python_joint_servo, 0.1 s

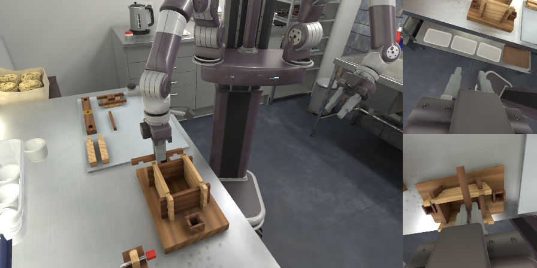R joints 20 43 20 74 -1 42 49, 510 -353 182, 1 -1 -100, -93 -37 0, 11. L joints 29 4 43 106 62 49 -143, 396 206 273, 31 -59 -75, -89 -46 0, 36. Torso joints 800. Base. Camera 1090 -273 673, -81 6 -58, 4 100 4
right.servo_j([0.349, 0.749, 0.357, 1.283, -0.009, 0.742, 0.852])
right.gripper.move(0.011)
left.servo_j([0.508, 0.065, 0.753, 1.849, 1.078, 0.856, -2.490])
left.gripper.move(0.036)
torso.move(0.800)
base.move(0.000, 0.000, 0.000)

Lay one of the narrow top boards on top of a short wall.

right.servo_j([0.349, 0.748, 0.358, 1.284, -0.008, 0.741, 0.850])
right.gripper.move(0.000)
left.servo_j([0.508, 0.065, 0.752, 1.848, 1.077, 0.856, -2.489])
base.move(-0.001, 0.000, 0.013)
